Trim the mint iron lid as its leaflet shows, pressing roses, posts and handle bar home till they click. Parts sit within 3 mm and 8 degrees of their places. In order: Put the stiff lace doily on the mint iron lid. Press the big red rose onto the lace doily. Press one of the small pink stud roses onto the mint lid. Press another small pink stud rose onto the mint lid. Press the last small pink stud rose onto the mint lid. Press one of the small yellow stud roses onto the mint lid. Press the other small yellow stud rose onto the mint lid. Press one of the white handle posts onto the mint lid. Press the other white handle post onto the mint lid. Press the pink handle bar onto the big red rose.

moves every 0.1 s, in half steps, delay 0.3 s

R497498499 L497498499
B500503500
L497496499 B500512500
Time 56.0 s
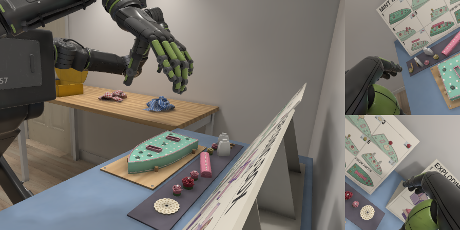C514 R493515368500600500592500461096t515488623i521606624m504606625r487607622l472604602e413501338 L502517479500600500408500540096t515512623i521394624m504394625r487393622l472396602e451518540

B500524500
B500535501
B500544501
B500550501
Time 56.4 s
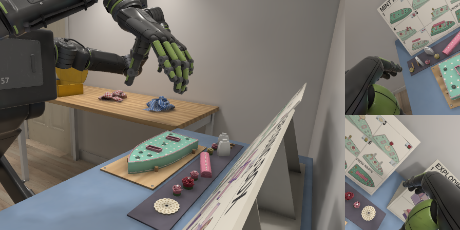C514 R493515370500600500592500461096t515488623i521606624m504606625r487607622l472604602e414501340 L503516481500600500409500540096t515512623i521394624m504394625r487393622l472396602e452518542

B500553500
B500555501
B500554501
B500549501
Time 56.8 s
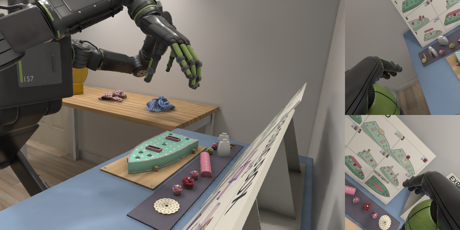C514 R502515390500600500592500461096t515488623i521606624m504606625r487607622l472604602e421501357 L511517501500600500408500540096t515512623i521394624m504394625r487393622l472396602e459518559

B500542500
B500534500
B500524500
B500512501
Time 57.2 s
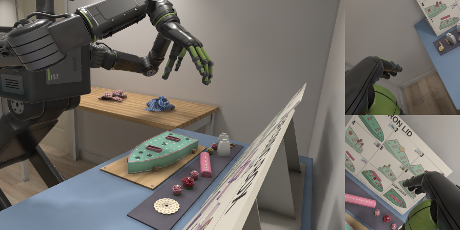C514 R511515412500600499592500461096t515488623i521606624m504606625r487607622l472604602e431501378 L520517523500600499408500540096t515512623i521394624m504394625r487393622l472396602e468518580

hold
hold
hold
hold
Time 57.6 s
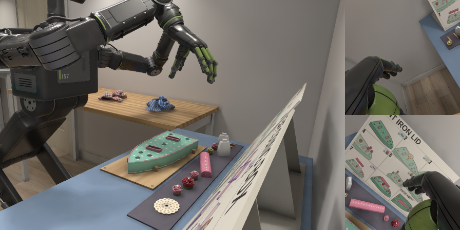C514 R515515420500600499592500462096t515488623i521606624m504606625r487607622l472604602e435501388 L524517531500600500408500540096t515512623i521394624m504394625r487393622l472396602e473518590

hold
hold
hold
hold
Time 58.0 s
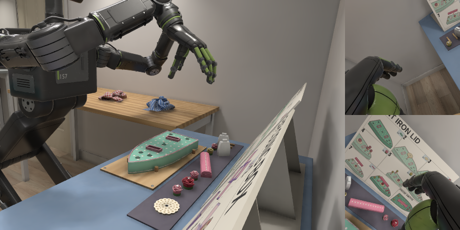C514 R515515419500600500592500462096t515488623i521606624m504606625r487607622l472604602e435501388 L523517530500600500408500540096t515512623i521394624m504394625r487393622l472396602e472518591

R496498498
Rr500498500 L497498499
Ri501500500m501500500r500475500l501490505
Ri502500500m502500500r501445484l504460505
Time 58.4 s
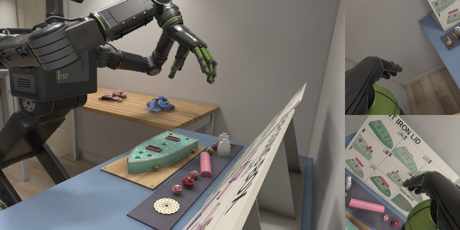C514 R515515419500600500592500461096t515488623i521606624m504606625r487607622l472604602e435501388 L523517531500600500408500540096t515512623i521394624m504394625r487393622l472396602e472518591

Ri502500500r502441459l507438483
Rr502462446l506448456
Rr501488462l503476456
Rl500498474
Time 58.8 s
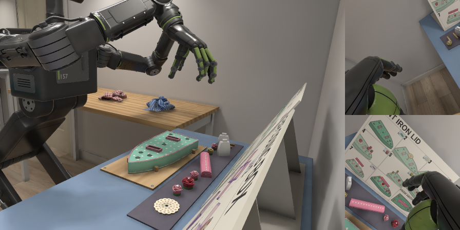C514 R515515419500600500592500461096t515488623i522605624m505606625r488564614l474577610e435501389 L524517531500600500408500540096t515512623i521394624m504394625r487393622l472396602e472518591

Rl500501494
R498500497t500506501i501491501m500493500r501500499l500501496
R494512487t500512501i501485501m500488500l501500498
R491526475t500513501i500486500m500488500
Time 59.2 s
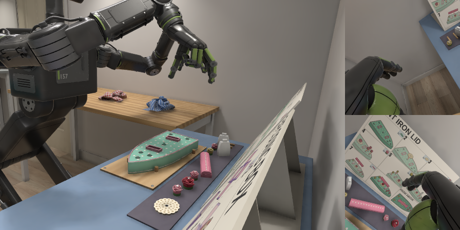C514 R515515419500600500592500461096t515488623i523606624m506606625r489540567l478539562e435501389 L523517531500600500408500540096t515512623i521394624m504394625r487393622l472396602e472518591

R489544457t500513500i500489500m500488500
R485556445t500505500i500495500m500490500
R484566439t500506500i500497500m500495500
R483568437t500503500m501500500
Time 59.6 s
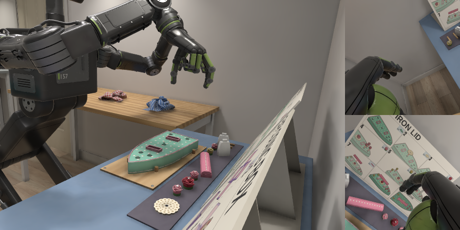C514 R514519416500600500592500461077t515500624i524590625m506594625r490540566l479539560e434503386 L524517531500600500408500540096t515512623i521394624m504394625r487393622l472396602e472518591

R483570434t500510500i500496500m500498500r500500498l500500499
R483570434t500501500i500499500m500499500r499500500
R483570434t500507500i500496500m500494499r500500499
R483570434t500497500i500501500m500499500r500500501e459538477
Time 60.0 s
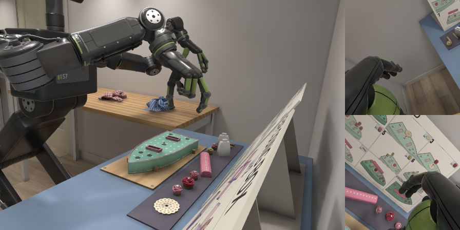C514 R511535402500600500592500461064t515507624i524586625m506588625r490540566l479539560e425512378 L523517531500600500408500540096t515512623i521394624m504394625r487393622l472396602e472518591

R483570434500502500500l500500501e459540481
R482568433
R482568433i500501500
R482566433
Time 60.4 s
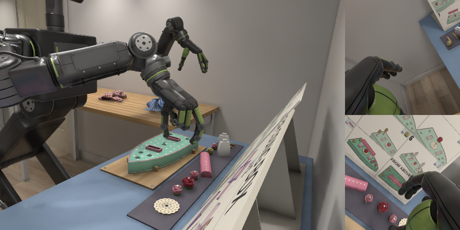C514 R508551388500600500592500461058t515511624i524583625m506584625r490540566l479539559e416520371 L523517531500600500408500540096t515512623i521394624m504394625r487393622l472396602e472518591

R483560434
R484552439
R487536451
R490520466
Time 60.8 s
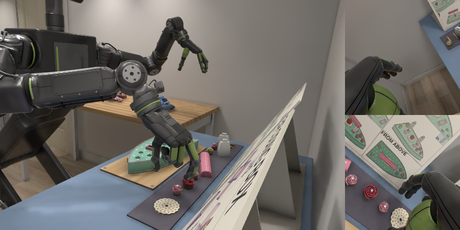C514 R505566373499600500592501461061t515508624i524585625m506585625r490540566l479539560e408526368 L523517531500600500408500540096t515512623i521394624m504394625r487393622l472396602e472518591

R495508484
hold
hold
hold
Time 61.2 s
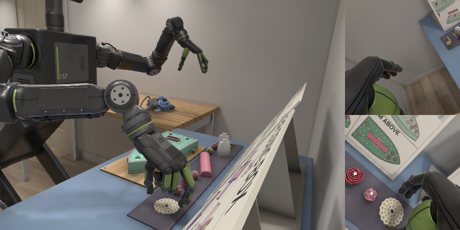C514 R503573363500600500592500461061t515508624i524585625m506585625r490540566l479539560e403529367 L523517531500600500408500540096t515512623i521394624m504394625r487393622l472396602e472518591

hold
R497496499
R497494499
hold
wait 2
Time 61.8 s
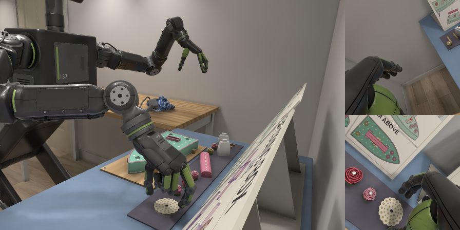C514 R503573363500600500592500461061t515508624i524585625m506585625r490540566l479539560e403529367 L523517531500600500408500540096t515512623i521394624m504394625r487393622l472396602e472518591

R498502501
R499506503
R501508504
R499508503499500498500
R498510501
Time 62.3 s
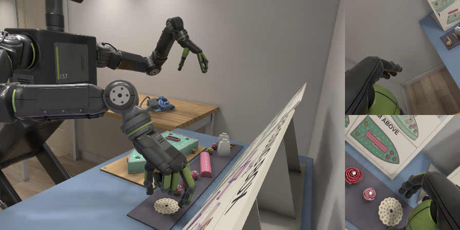C514 R503573363500600500592500461061t515508624i524585625m506585625r490540566l479539560e403529367 L523517531500600500408500540096t515512623i521394624m504394625r487393622l472396602e472518591

R498510501
R498510501
R497510499
R497510499
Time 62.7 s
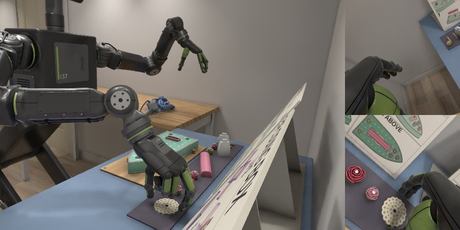C514 R503576364500600500592500461061t515508624i524585625m506585625r490540566l479539560e403530367 L523517531500600500408500540096t515512623i521394624m504394625r487393622l472396602e472518591

R498508501
R498508501t500505500i500495500m500495500
R497498499
Ri500495500
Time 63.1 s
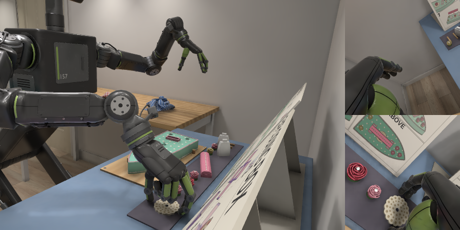C514 R503578364500600499592499461062t515508624i524585625m506585625r490540566l479539560e403531367 L523517531500600500408500540096t515512623i521394624m504394625r487393622l472396602e472518591

Rt500505500i500495500m500495500
Rt500504500i500495500m500495500
Ri500495500m500495500
Rt500499500i500499500m500495500
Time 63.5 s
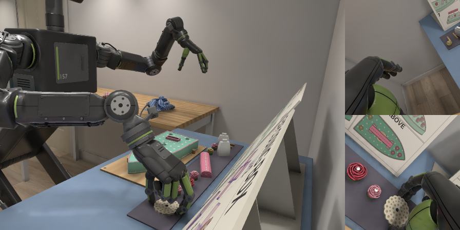C514 R503578364500600500592500461053t515512624i524580625m506580625r490540566l479539560e403531367 L524517531500600500408500540096t515512623i521394624m504394625r487393622l472396602e472518591

R498498501t500501500m500499500
Rt500506500i500498500m500499500r500500499l500500499
Rt501509499i499496499m500498499r500500497l501500497
hold
Rt501508499i500495500m500496499r500500497l501500497
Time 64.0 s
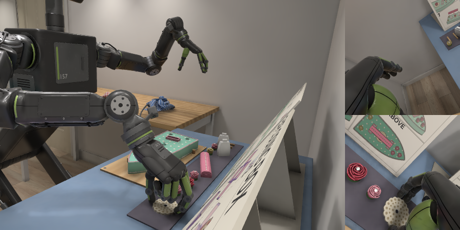C514 R503578364500600500592500461048t515513625i524576625m506576625r490540566l479539560e403531367 L523517531500600500408500540096t515512623i521394624m504394625r487393622l472396602e472518591

Rt500506499m500496499r500500497
Rt500506500i500496500m500496500r500500497l500501498
Rt500507499m500495499r500500497l500501498
Rt500509499i500496499l500501498
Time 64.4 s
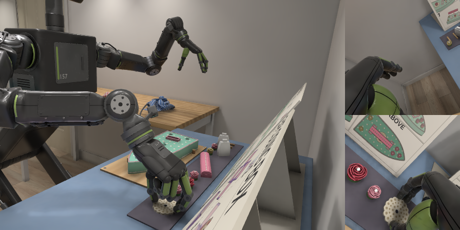C514 R503577364500600500592499461039t516519624i523572625m506574625r490540563l479539557e403531367 L523517531500600500408500540096t515512623i521394624m504394625r487393622l472396602e472518591

Rm500495499r500501497l500501498
Rl500501498
Rl500501498
Rr499501498
hold
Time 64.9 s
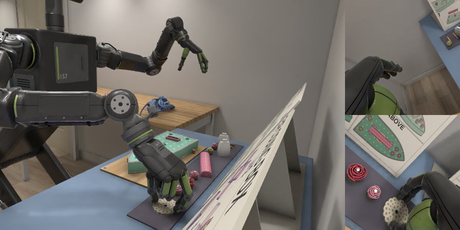C514 R503577364501600500592499461038t515519624i524571625m506574625r491540559l479540554e403531367 L523517531500600500408500540096t515512623i521394624m504394625r487393622l472396602e472518591

hold
R497484499r500502499l500501499
R498462504
R497448528502504499500
R495448558500508500500
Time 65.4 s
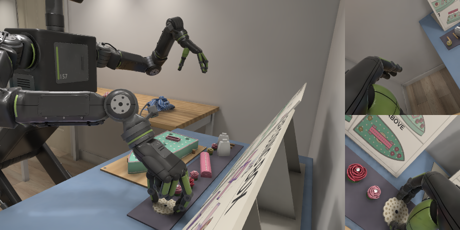C514 R503577364500600500592500461038t515519624i524571625m506574625r490542557l478541552e403531367 L523517531500600500408500540096t515512623i521394624m504394625r487393622l472396602e472518591

R494462585500510500500
R495480601500512500500
R495488609500516500500
R494488607500516500500
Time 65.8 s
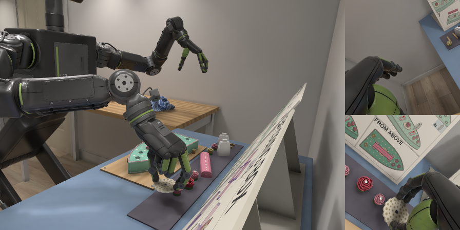C514 R502567373501600500590499457038t515520624i524571625m506574625r490543556l478542551e404528367 L523517531500600500408500540096t515512623i521394624m504394625r487393622l472396602e472518591

R494488607501516502500
R492488608501518502500
R492486608501516502500
R494486607501516502500e563488549
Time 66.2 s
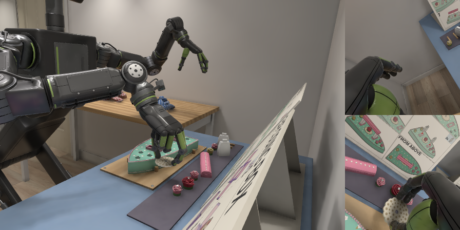C514 R501565396501600500585499447038t515520624i524571625m506574625r490543556l478542551e411529371 L524517531500600500408500540096t515512623i521394624m504394625r487393622l472396602e472518591

R493488603500514500500e565462548
R492492594500510500500e559450545
R493502569501508502500e543458536
R495514539e525476524
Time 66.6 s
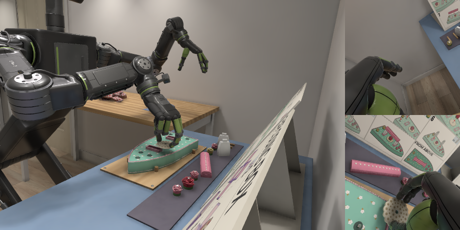C514 R500562421500600500577500436038t515520624i524571625m506574625r490543556l478542551e424529381 L524517531500600500408500540096t515512623i521394624m504394625r487393622l472396602e472518591

R497512514e509494511
R497502502500500500500e501500502
Re500500500
hold
